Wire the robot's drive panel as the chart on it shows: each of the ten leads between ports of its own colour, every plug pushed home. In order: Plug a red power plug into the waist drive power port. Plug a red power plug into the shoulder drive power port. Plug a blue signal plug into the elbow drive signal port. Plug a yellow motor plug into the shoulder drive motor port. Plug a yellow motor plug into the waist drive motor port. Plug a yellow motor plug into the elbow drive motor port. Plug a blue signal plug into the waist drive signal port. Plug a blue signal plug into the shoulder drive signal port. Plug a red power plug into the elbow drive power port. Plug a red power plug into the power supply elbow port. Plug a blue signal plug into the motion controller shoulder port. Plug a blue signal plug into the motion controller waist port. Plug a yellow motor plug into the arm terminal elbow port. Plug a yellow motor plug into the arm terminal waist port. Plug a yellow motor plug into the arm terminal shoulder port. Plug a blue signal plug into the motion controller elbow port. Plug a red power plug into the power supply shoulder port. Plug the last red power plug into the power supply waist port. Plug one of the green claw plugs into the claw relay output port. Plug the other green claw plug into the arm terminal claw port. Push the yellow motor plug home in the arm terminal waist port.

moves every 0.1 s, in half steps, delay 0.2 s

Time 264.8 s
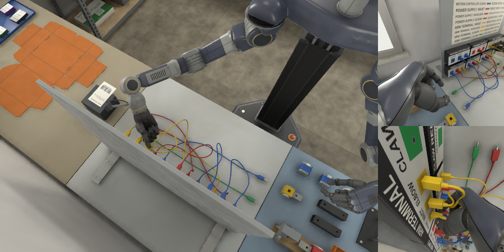C567 R455720323535501406503600502000t513537623i516559626m506545563r490543556l478542551e498712414 L601695281449579535572517567012t515473625i515434625m506457574r490460566l478461559e667724317

R504500499t502506498i501492496m500498504r500499503l501498505e499498506
Rt501493501i499506500m500499509r500498508l501498507
R502500498t501492501i499508500m500499505r500499505
R500500500t501492501i499508500m500500503l500499504
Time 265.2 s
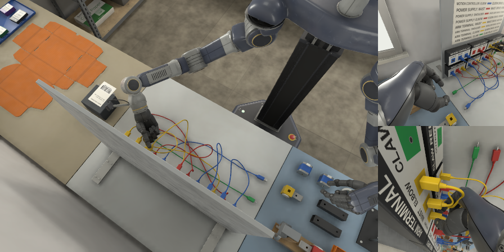C567 R455720323535500406503600501002t514534624i516559625m507543568r490541560l479540556e498712415 L601695281449579535572517567012t515473625i515434625m506457574r490460566l478461559e667724317

R499496506t501496500i500506500m500500502r500500502l500500502
R496486523t500499500i500504500
R494474542m500500502r500500502
R496458564498496502500m500500502r500500502
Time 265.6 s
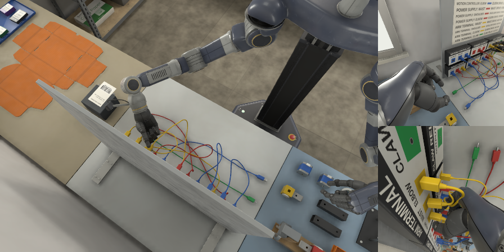C567 R454719326535500406503600501014t515527624i515568625m507543572r490540565l479539560e498712416 L601695281449579535572517567012t515473625i515434625m506457574r490460566l478461559e667724317

R504448577498494509500i500499500
R538458560493486520500i500498500
R567474532491478528500i500497500
R551488511496482521500
